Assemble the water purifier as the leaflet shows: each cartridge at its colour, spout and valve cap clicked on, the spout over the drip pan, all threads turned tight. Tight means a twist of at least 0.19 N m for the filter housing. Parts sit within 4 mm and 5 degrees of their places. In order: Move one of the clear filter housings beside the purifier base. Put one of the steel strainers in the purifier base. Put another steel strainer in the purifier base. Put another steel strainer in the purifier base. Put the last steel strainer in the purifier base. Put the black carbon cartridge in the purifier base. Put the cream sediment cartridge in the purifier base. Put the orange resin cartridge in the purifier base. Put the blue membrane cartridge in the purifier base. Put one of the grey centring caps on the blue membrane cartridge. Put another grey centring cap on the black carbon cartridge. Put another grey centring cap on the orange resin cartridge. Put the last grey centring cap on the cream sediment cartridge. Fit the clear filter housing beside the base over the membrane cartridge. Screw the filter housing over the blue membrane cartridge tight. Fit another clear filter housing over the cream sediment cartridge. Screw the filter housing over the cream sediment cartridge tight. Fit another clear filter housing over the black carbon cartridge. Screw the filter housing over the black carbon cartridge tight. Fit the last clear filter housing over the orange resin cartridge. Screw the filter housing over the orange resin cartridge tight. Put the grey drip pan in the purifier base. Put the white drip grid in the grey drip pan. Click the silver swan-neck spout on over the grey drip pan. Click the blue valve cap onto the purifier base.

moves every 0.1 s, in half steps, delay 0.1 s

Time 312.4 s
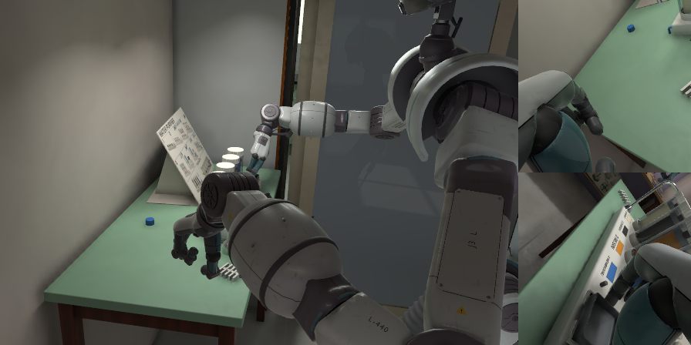C521 R507653643469595502486498401040t520516653i521598655m509556579e630598643 L478634446500600500574500433018t524469633i525414636m509446593e563601337

Re488552471
hold
hold
hold
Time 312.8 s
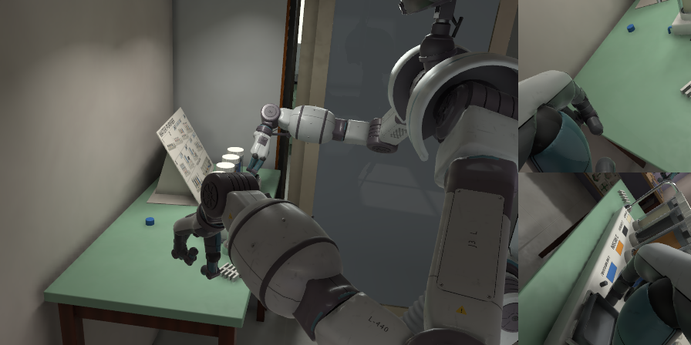C521 R507653643469595503486498401040t520516653i521598655m509556579e629605639 L478635446500600500574500433018t524469633i525414636m509446593e563601337

hold
Rt502511500i501490499
Rt501505500i501495500
R500500500t499500500i500501500
Rt500499500
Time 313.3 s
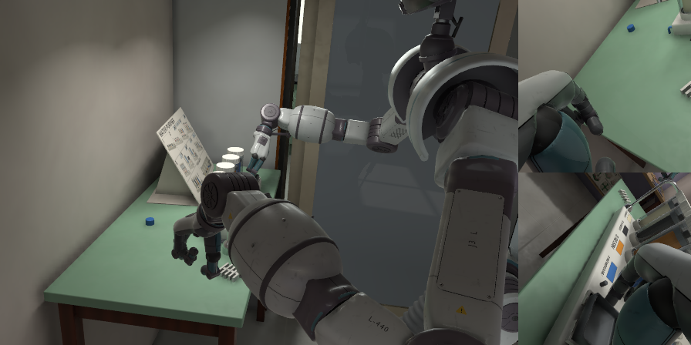C521 R507653643469595503486498401040t521516653i522598655m509556579e629605640 L478635446500600500574500433018t524469633i525414636m509446593e563601337

Ri500501500
Rt500499500
R500496500t500498500i500501500
R501478496t500495500i500506500m500500501
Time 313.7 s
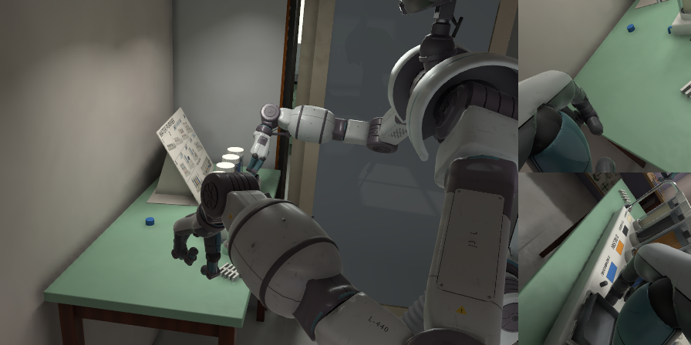C521 R507653643469595503486498401043t521514653i521600655m509556579e629605640 L478635446500600500574500433018t524469633i525414636m509446593e563601337

R505458486t500494500m500499507
R515458452500504497500t501497500m500498509
R526470413498506493500m500498509
R533486390498508493500t501501500m500500507
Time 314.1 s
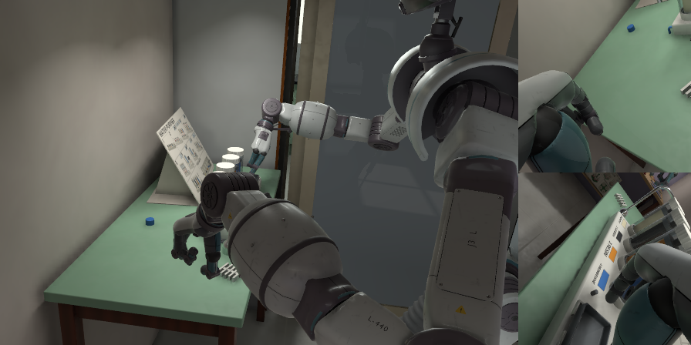C521 R509646636471596503484499401050t521509653i521605655m509554586e633602641 L478635446500600500574500433018t524469633i525414636m509446593e563601337

R534492389498508493500
R535500387497508495500m500501503
R534502389497508495500
R532504387495508493500
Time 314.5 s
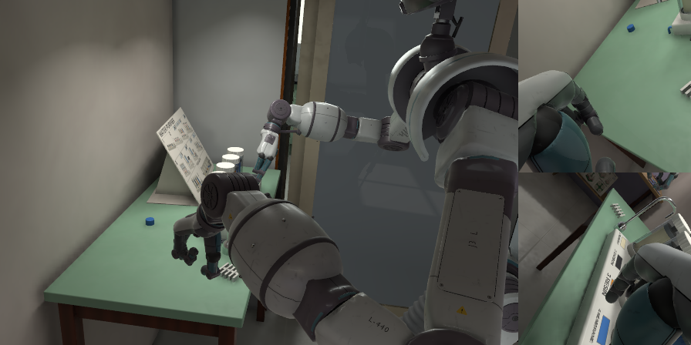C521 R516645613475597505478499402049t521510653i521605655m509554592e642603639 L478635445500600500574500433018t524469633i525414636m509446593e563601337

R529504385495508493500
R525504384495508493500
R519504384497508495500e497530482
R511504385495508493500e484538478
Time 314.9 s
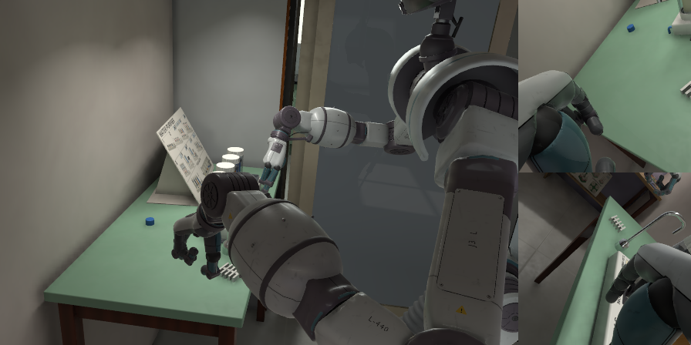C521 R522646590481598505472499404049t521510653i521605655m509554592e643607636 L478635445500600500574500433018t524469633i525414636m509446593e563601337

R504506384494510495500e474544475
R495504384497510495500e461548471
R491506383497508495500e449558464
R483502384495508496500e438564456
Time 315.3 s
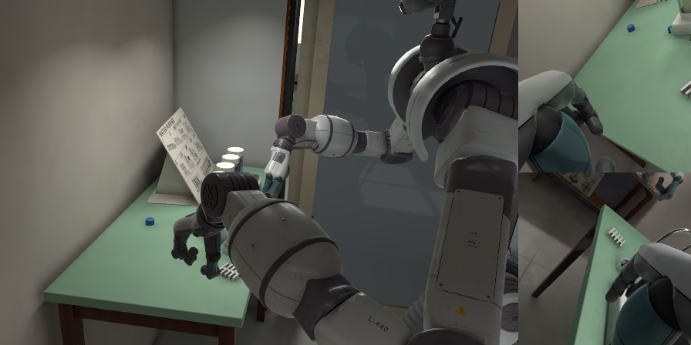C521 R523647566485599504465499406049t521510653i521605655m509554592e635617630 L478635446500600499574500433018t524469633i525414636m509446593e563601337

R477506384494508495500e430568446
R467502386495508493500e419568437
R460502391497508495500e415566430
R455504391497508495500e414562425
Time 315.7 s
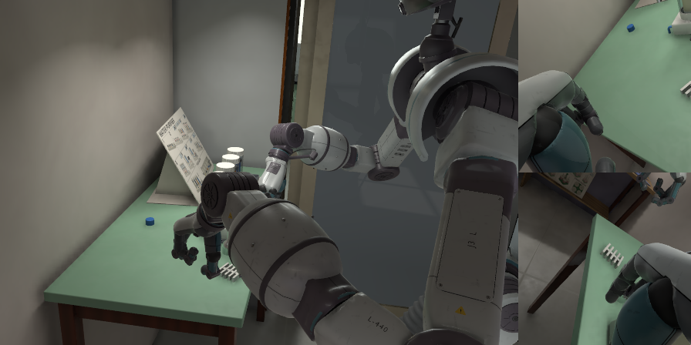C521 R518648542490600503460499408050t521510653i521605655m509554592e619631618 L478634446500600499574500433018t524469633i525414636m509446593e563601337

R451506393495508496500e414558422
R448504396495508496500e415548418
R448508396495510496500
R447508397495510496500
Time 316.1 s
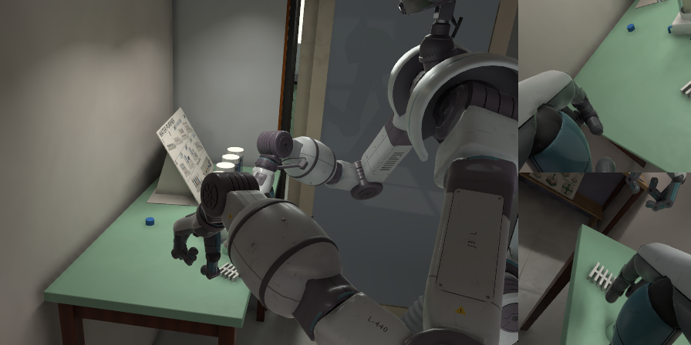C521 R508649520495600501454498411050t521510653i521605655m509554592e601642601 L478635446500600499574500433018t524469633i525414636m509446593e563601337

R449514397495508496500
R453522405495508496500
R459532419495508496500
R473540449
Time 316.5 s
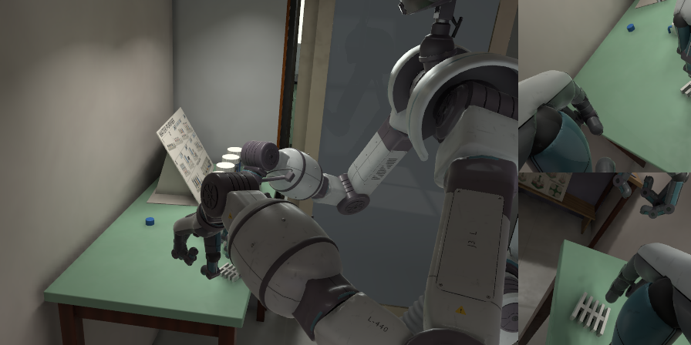C521 R498652499499600498448498414049t521510653i521605655m509554592e588647584 L478635445500600499574500433018t524469633i525414636m509446593e563601337

R489540477e510514474
R498528496
hold
hold
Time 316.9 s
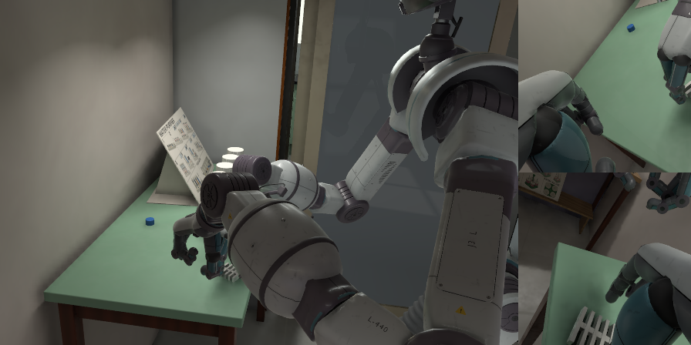C521 R495659494499600498447498415049t521510653i521605655m509554592e589649581 L478635446500600500574500433018t524469633i525414636m509446593e563601337

hold
R500512500500502500500t500502500i500499500
R500522500t500506500i500495500
R502526501t500509500i500492500
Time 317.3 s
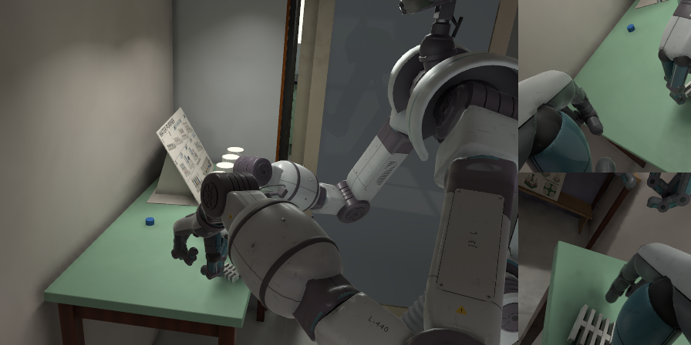C521 R495660494499600497447497415049t522511653i521605655m509554592e590649581 L478635445500600500574500433018t524469633i525414636m509446593e563601337

R502520501t500511500i500490500
R500514500t500511500i501489500
Rt500501500i500497500
Rt500506499i500494499m500500498
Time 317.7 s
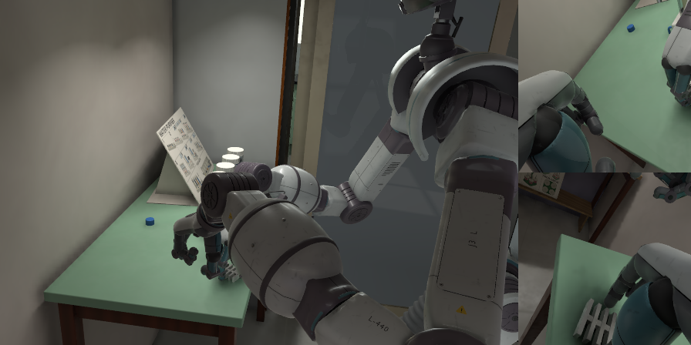C521 R495664494499600498447498415033t522520653i522593655m509554592e591649581 L478634446500600500574500433018t524469633i525414636m509446593e563601337

R498506499500500500500t501512498i501491498m500499496
Rt500513498i501489498
Rt500513499m500500496
Ri501491499m500500496
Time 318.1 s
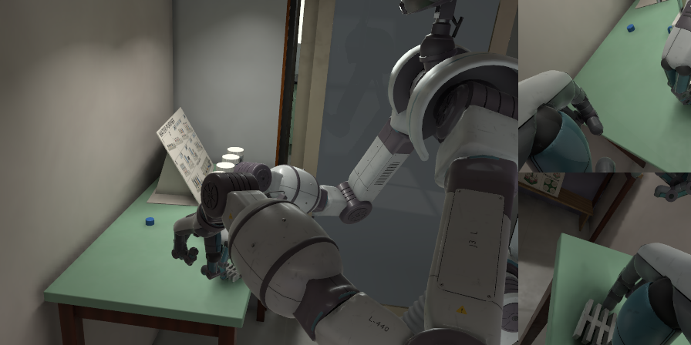C521 R495664494500600498447498415029t522522653i522590654m509553589e591649581 L478635446500600500574500433018t524469633i525414636m509446593e563601337

Ri501490499m500500496
Rt501513499m500500496
Rt501513498m500500496
hold
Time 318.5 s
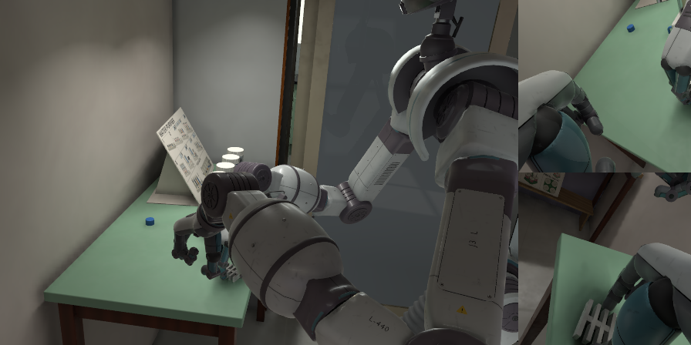C521 R495664494500600498447498415029t521523653i522590654m509554584e591649581 L478635446500600500574500433018t524469633i525414636m509446593e563601337

R500500500m500500497
R500480500
R500454503499502502500i502489498m500501498
R505420512499508502500
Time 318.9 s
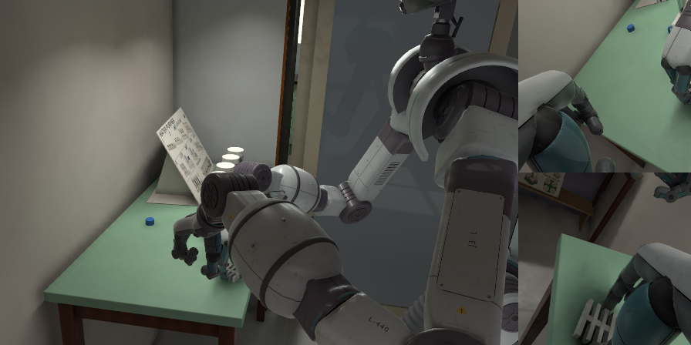C521 R495661494499600498447498416028t522523653i522591655m509554580e590649581 L478635446500600500574500433018t524469633i525414636m509446593e563601337

R513400525500514500500
R523396544500518500500i501489498m500501499e487488518
R531406562501520498500
R539424577501520498500
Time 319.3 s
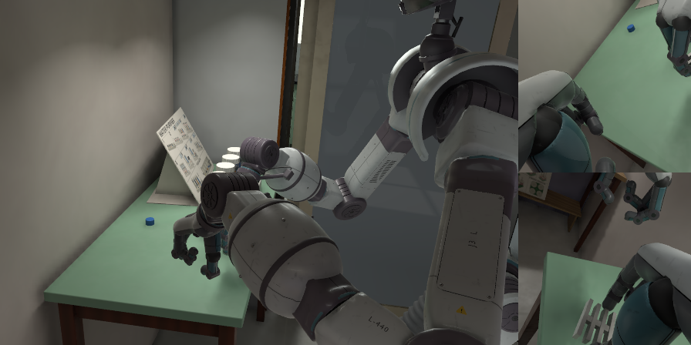C521 R498642501498600498438497422029t522523653i522590654m509555579e588646585 L478635445500600500574500433018t524469633i525414636m509446593e563601337

R543436588501520498500
R547454598498522499500
R549464602500522497500e566486558
R551474603501520498500e575484558
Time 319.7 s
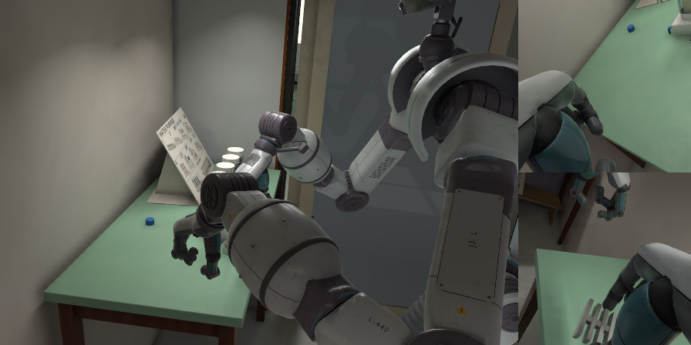C521 R507629519498600497427497432029t522523653i522590654m509556579e598643597 L478635446500600500574500433018t524469633i525414636m509446593e563601336

R549476605501520498500e580478560
R548480609501522498500e585474561
R543480612501520498500e584470555
R537482612501520498500e581468550
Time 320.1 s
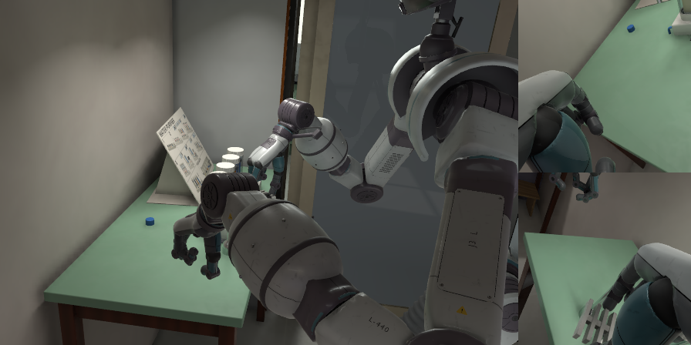C521 R517624541497600498418496443029t522523653i522590654m509556579e615638609 L478635445500600500574500433018t524469633i525414636m509446593e563601336

R529480613501522498500e576466543
R522482615501522498500e569468537
R513480618501520498500e559470530
R506480617501520498500e547474525
